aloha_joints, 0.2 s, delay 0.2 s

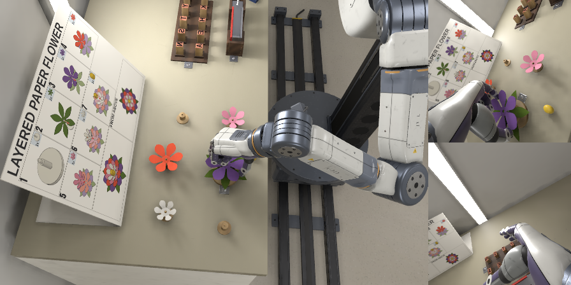R joints 104 33 -82 136 -123 90 -17, 457 -1 260, 37 70 -61, 77 -59 -22, 96, tips 15 -12 123, 21 106 124, 4 106 125, -13 107 122, -28 104 102. L joints -14 49 38 122 66 -85 -30, 410 466 63, 12 21 -97, -87 50 1, 44, tips 15 -7 124, 15 -88 125, 6 -44 72, -10 -40 64, -21 -39 58. Torso joints 629. Camera 446 832 856, 0 -46 -89, -100 -7 4
[-0.251, 0.850, 0.666, 2.129, 1.149, -1.484, -0.517, 0.46, 0.015, -0.007, 0.124, 0.015, -0.088, 0.125, 0.006, -0.044, 0.072, -0.010, -0.040, 0.064, -0.021, -0.039, 0.058, 1.811, 0.583, -1.434, 2.374, -2.139, 1.579, -0.290, 1.00, 0.015, -0.012, 0.123, 0.021, 0.106, 0.124, 0.004, 0.106, 0.125, -0.013, 0.107, 0.122, -0.028, 0.104, 0.102, 0.629]

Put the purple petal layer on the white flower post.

[-0.261, 0.836, 0.659, 2.125, 1.136, -1.468, -0.530, 0.44, 0.016, -0.009, 0.124, 0.015, -0.087, 0.125, 0.006, -0.044, 0.072, -0.010, -0.040, 0.064, -0.021, -0.039, 0.059, 1.811, 0.583, -1.434, 2.374, -2.139, 1.579, -0.290, 1.00, 0.015, -0.012, 0.123, 0.021, 0.106, 0.124, 0.004, 0.106, 0.125, -0.013, 0.107, 0.122, -0.028, 0.104, 0.102, 0.629]
